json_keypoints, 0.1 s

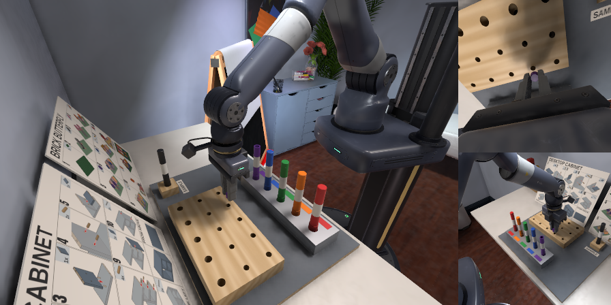R 546 205 87, 0 0 -100, 34 -94 0, 17. Base. Camera 613 640 471, -14 -84 -52, -98 18 -3
{"arm": {"points": [546.1, 205.4, 207.1, 539.7, 222.7, 87.1, 552.1, 188.3, 87.0]}, "base": [0.0, 0.0, 0.000]}

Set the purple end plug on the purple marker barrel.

{"arm": {"points": [526.6, 186.1, 244.2, 522.8, 195.6, 124.2, 529.6, 176.8, 124.2]}, "base": [0.0, -0.1, 0.000]}
